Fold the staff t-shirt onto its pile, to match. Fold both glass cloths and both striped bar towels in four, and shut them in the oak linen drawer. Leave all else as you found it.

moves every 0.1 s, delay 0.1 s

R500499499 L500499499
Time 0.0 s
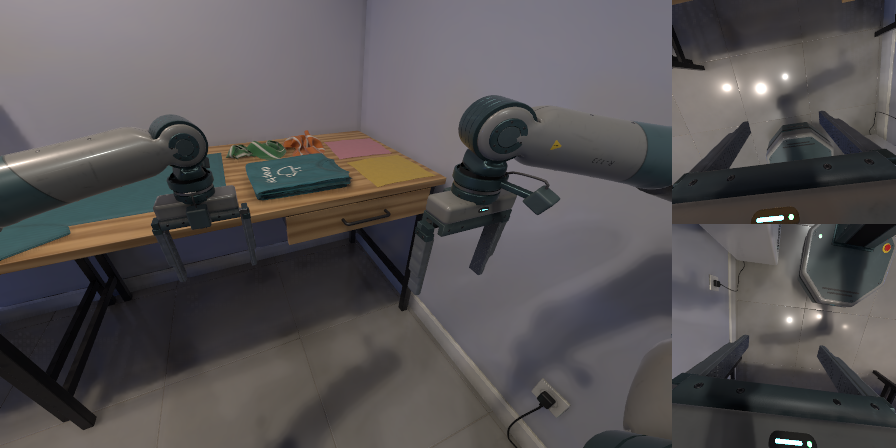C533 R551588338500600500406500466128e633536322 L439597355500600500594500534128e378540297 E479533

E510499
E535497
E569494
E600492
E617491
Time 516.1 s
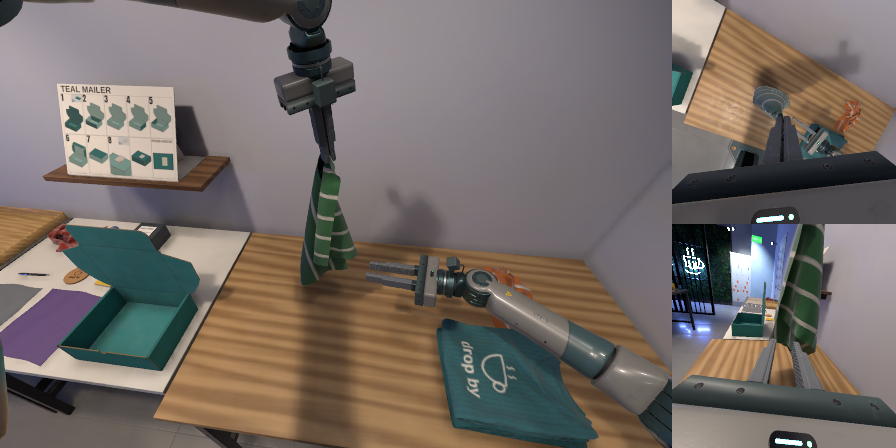C540 R522639368408517535535499594030e631615274 L497564382512598516586482547002e418488324 E508540

R491485496e501493507 L499499499501488500500
R491485497e500493507 L499500499500489500500
R491489497e499494507 L499499498500491500500
R493491498e498496506 L499499498500493500500
Re498499504
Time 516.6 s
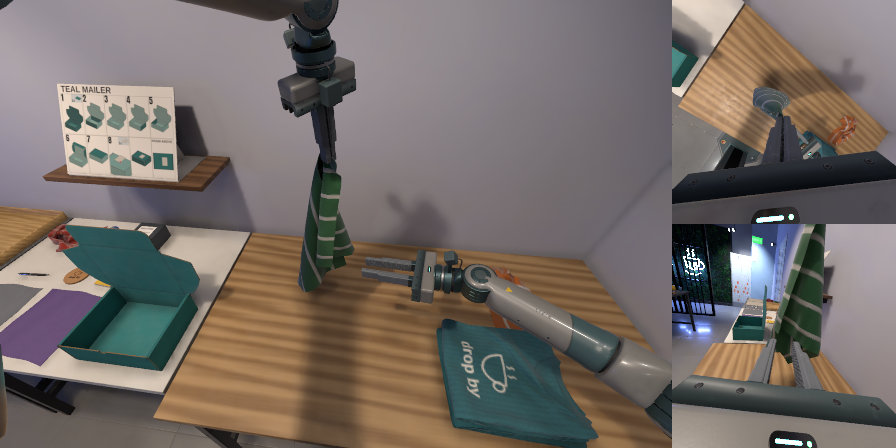C540 R518634367408517535535499594030e632612276 L497564382509598518577482561002e420486323 E508540

hold
hold
hold
hold
hold
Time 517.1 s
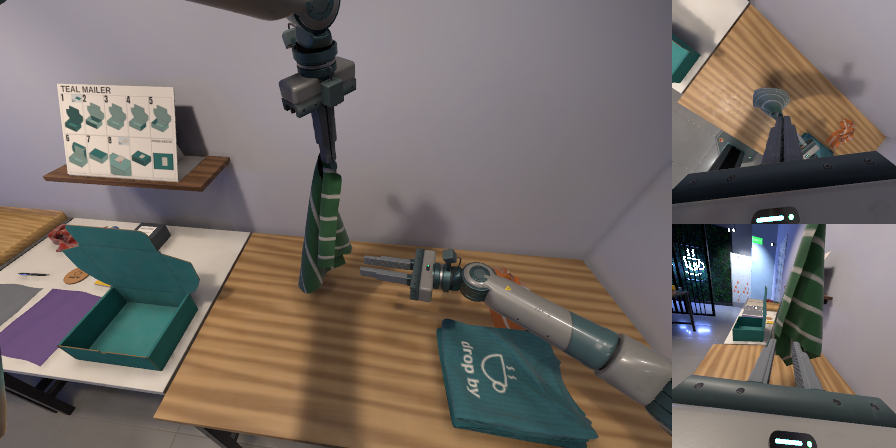C540 R518633367408517535535499594030e632612277 L497564381509598518576482563002e420485322 E508540

hold
hold
hold
hold
hold
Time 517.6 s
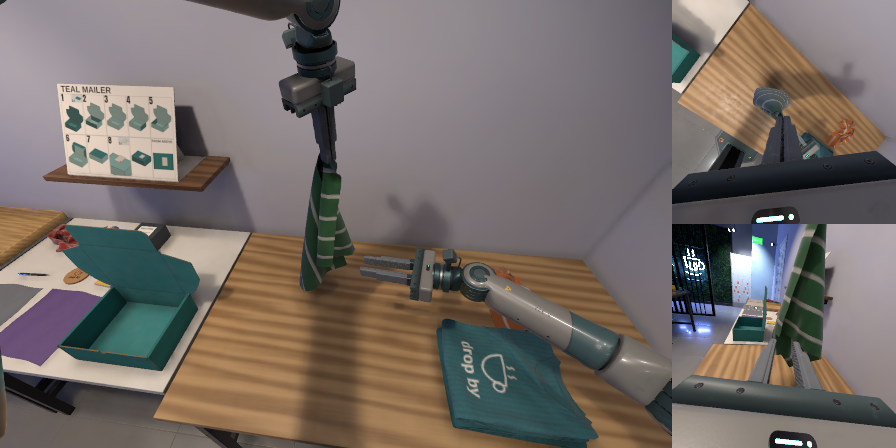C540 R518633367408517535535499594030e632612277 L497564381509598518576482563002e420485322 E508540

hold
hold
hold
hold
hold
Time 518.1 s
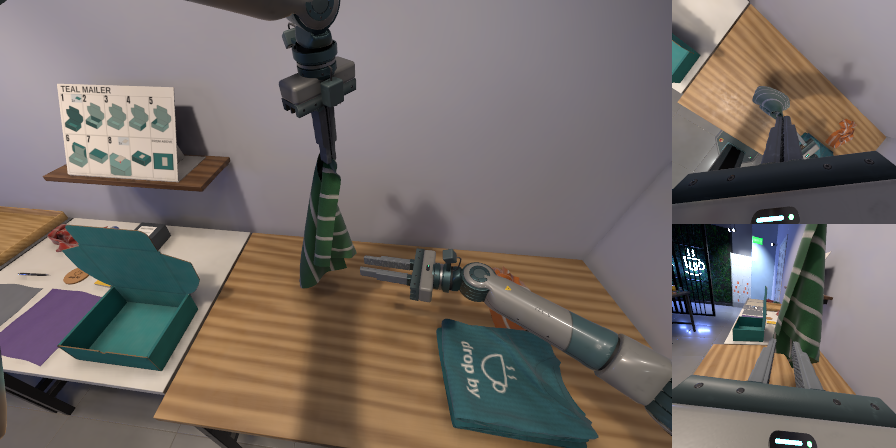C540 R518633367408517535535499594030e632612277 L497564381509598518576482563002e420485322 E508540

hold
hold
R496498499500499500497
R493498499500498500500
R488499500500496501500
R485500502501495502500
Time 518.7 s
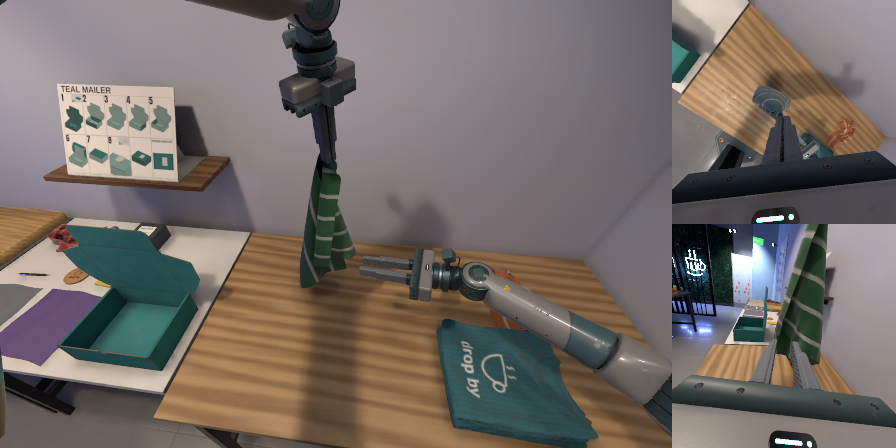C540 R517633367407517533533500594027e631613278 L497564381509598518576482563002e420485322 E508540

R481500502501494502500
R479499502501493502500
R478499502501492502500
R479499502501492503500
R478499502501493503500
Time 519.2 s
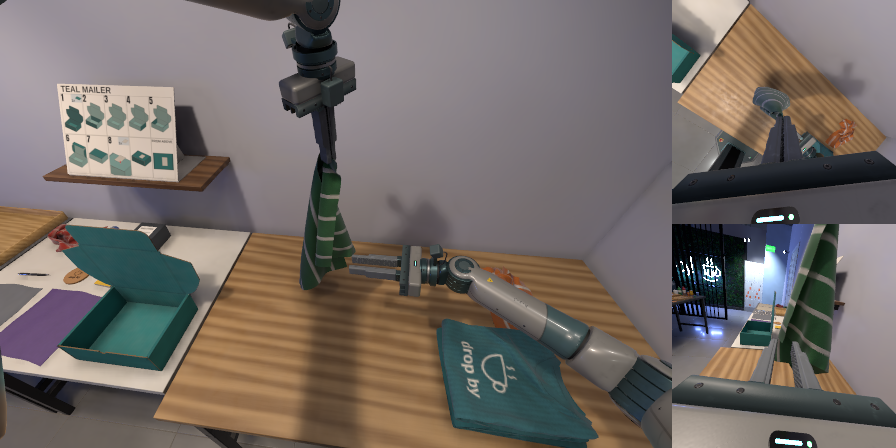C540 R508633369404513523523499597027e622617284 L497564381509598518576482563002e420485322 E508540

R478500502500494502500
R478500502500496501500
R479500502
R479501501
R479501502
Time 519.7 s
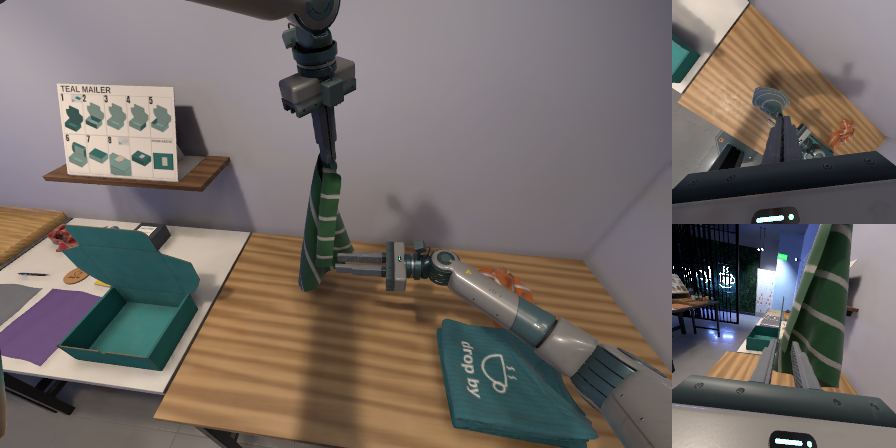C540 R499634370402510516516499599027e614619289 L497564381509598518576482563002e420485322 E508540

R480501502
R482501502
R486501501
R490501500
R494500500
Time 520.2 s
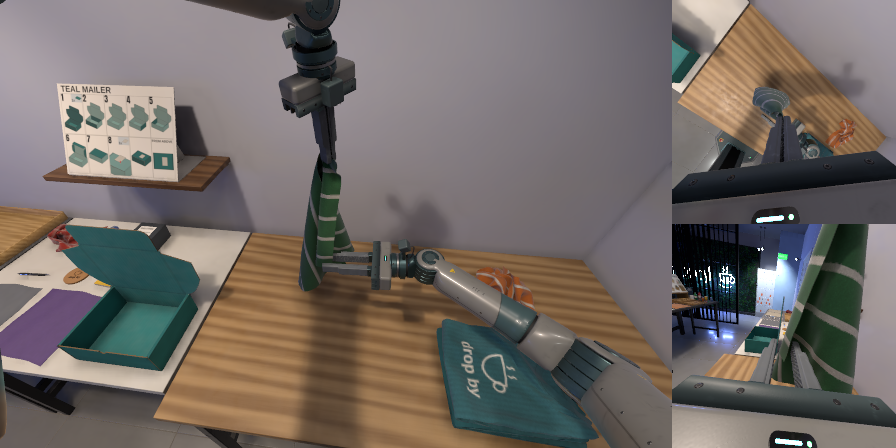C540 R491634371402510516516499599027e609620292 L497564381509598518576482563002e420485322 E508540

R497499499
hold
hold
hold
hold
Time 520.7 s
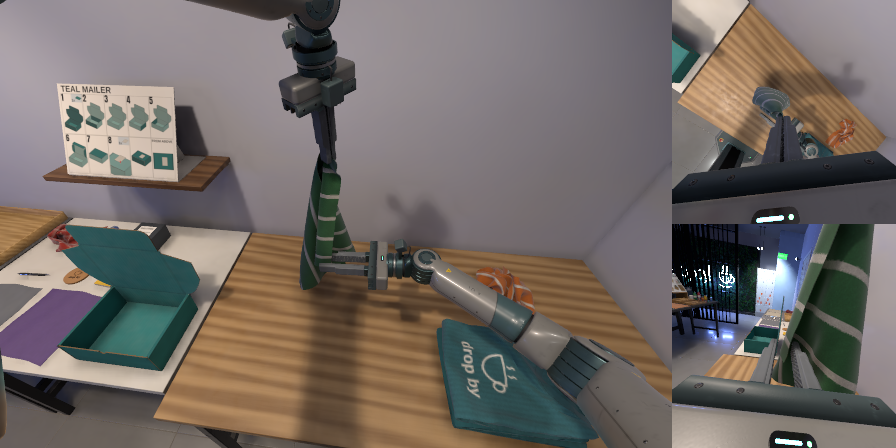C540 R490635372402510516516499599027e608620293 L497564381509598518576482563002e420485322 E508540

hold
hold
hold
hold
R500499499500500500493
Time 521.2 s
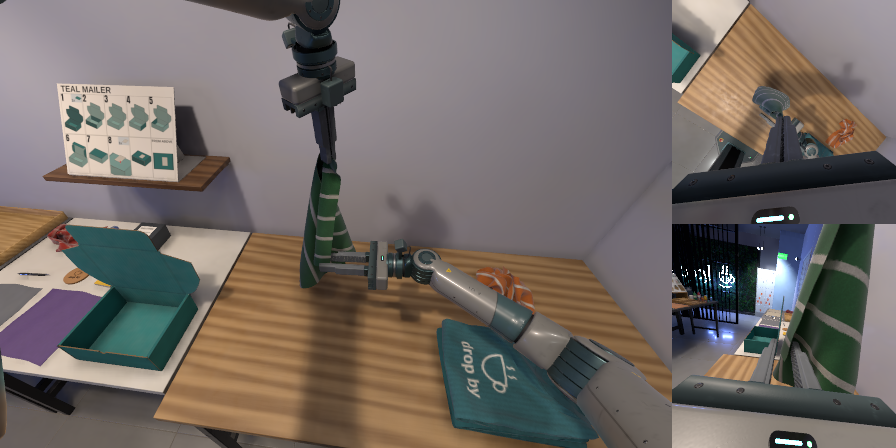C540 R490635372402510516516499599027e608620293 L497564381509598518576482563002e420485322 E508540

hold
R500499500500500500493
hold
R500499500500500500495
R500499500
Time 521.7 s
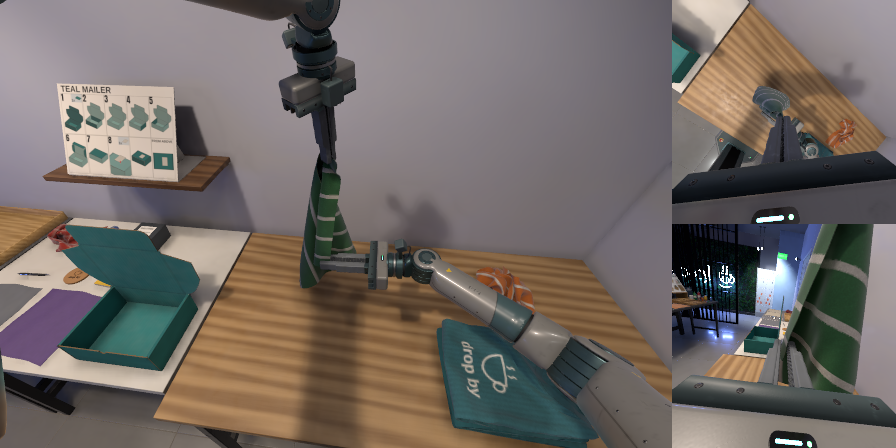C540 R490635372402510516516500599005e608620293 L497564381509598518576482563002e420485322 E508540

R500499501500500500495
hold
R500499500
hold
R500498499
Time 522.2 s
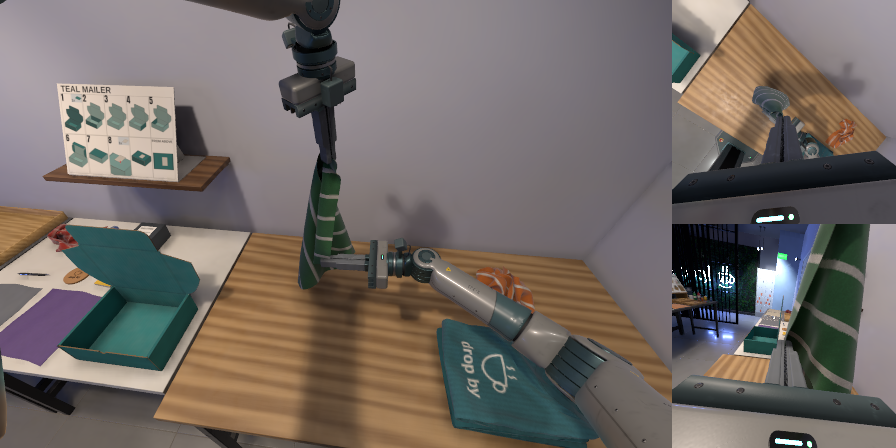C540 R491635373402510516516500599002e608620293 L497564381509598518576482563002e420485322 E508540

hold
hold
hold
hold
hold
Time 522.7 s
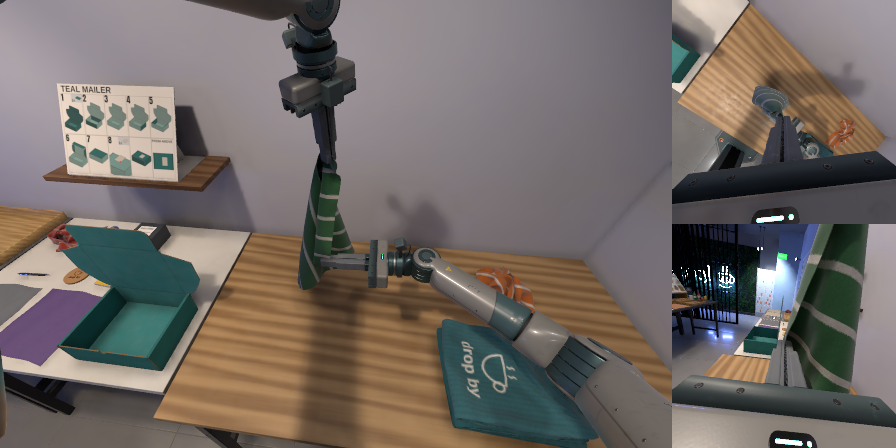C540 R491634373402510516516500599002e608620293 L497564381509598518576482563002e420485322 E508540

hold
hold
R504498498500500499500 L498499498499499499500
R510497496500501497500 L496500498498497498500
R520494494499501494500 L492501497496495496500
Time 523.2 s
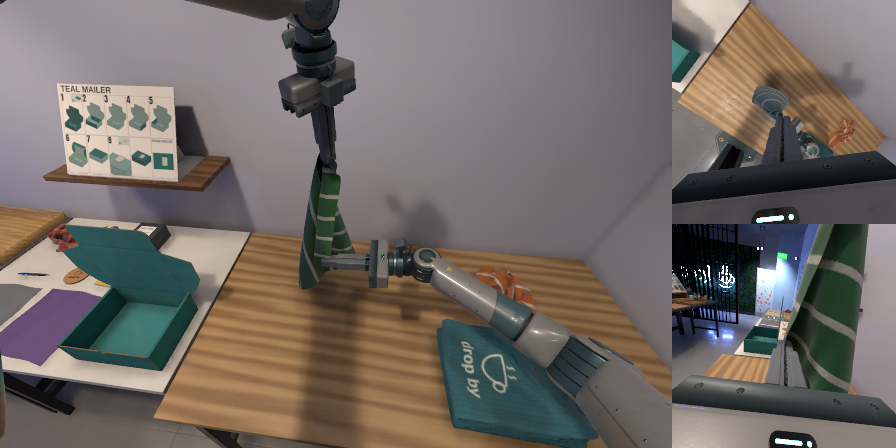C540 R492634372402512517517500599002e609619293 L496565381509598517575482564002e420486322 E508540

R527492492499501492500 L489502496495493494500
R533490491499502490500 L487503495493491493500
R534489489498502489500 L485505495492491492500
R534487489498502488500 L483506495491491492500
R533485490497501486500e534449503 L482508495491491491500e471523507
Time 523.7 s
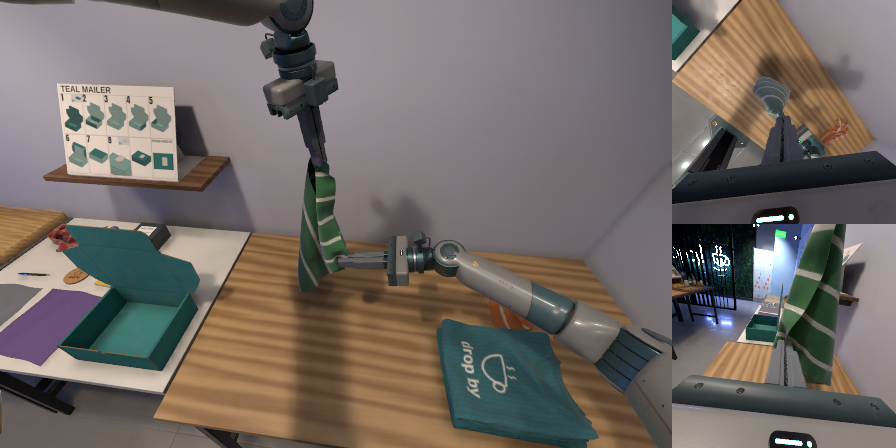C540 R506630369405526520520499598002e625605291 L491567380518598508564482574002e410490323 E508540

R533483491497501485500e531444505 L481510495491491490500e467530508
R532481491497501484500 L480511495491491489500e465532506
R531479491497501484500 L478513495490491489500e466530503
R529477490496501484500 L479514494490491489500
R526477490496501484500 L480515493490491489500
